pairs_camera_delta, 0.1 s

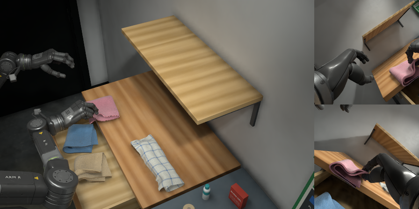R -251 33 1360, 64 17 75, 52 -81 -26, 3, tips 15 35 126, 24 52 126, 7 54 127, -10 43 56, -22 42 51. L -364 -139 1395, 76 41 50, -63 62 46, 50, tips 15 -15 124, 24 -79 125, 6 -80 126, -10 -40 67, -21 -39 59. Base. Camera 1771, -1 -73 -68

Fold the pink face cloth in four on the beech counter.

R: position x=-3 y=-1 z=+6 grip=-3 thumb thumb_x=+2 thumb_y=+21 thumb_z=-7 index index_x=-2 index_y=-9 index_z=-3 middle middle_x=-1 middle_y=-9 middle_z=-4 ring ring_x=+0 ring_y=+0 ring_z=+0 little little_x=+1 little_y=+0 little_z=+0 | L: position x=+0 y=+0 z=+0 rotation rx=+0.1 ry=+0.1 rz=-0.1 thumb thumb_x=+0 thumb_y=+0 thumb_z=+0 index index_x=+0 index_y=+0 index_z=+0 middle middle_x=+0 middle_y=+0 middle_z=+0 little little_x=+0 little_y=+0 little_z=+0
